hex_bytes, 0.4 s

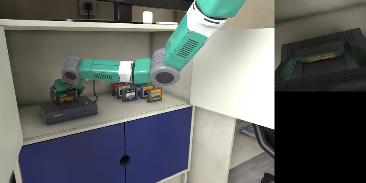R -333 266 888, -41 67 62, 84 0 55, 110. Base. Camera 941, 0 27 96, 100 0 0

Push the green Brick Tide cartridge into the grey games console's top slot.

7258094C4800800800000800800800
